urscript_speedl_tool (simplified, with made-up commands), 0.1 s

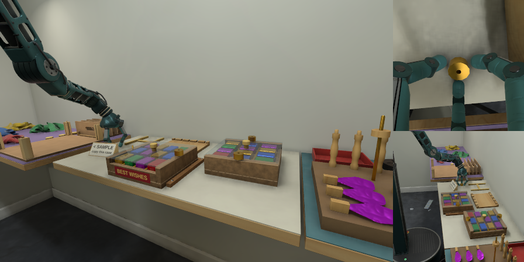R -421 243 873, 0 100 0, -92 0 -40, 38, tips 0 -27 152, 24 14 152, -24 14 152. Base. Camera 261, -1 21 98, 100 4 0

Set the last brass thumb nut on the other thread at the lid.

speedl(in_tool([0.000, 0.000, 0.000, 0.00, 0.00, 0.00]), a=5)
rq_move(204)
set_thumb([0.000, 0.015, 0.000])
set_index([-0.010, -0.005, 0.000])
set_middle([0.010, -0.005, 0.000])
set_base([0.000, 0.000, 0.00])
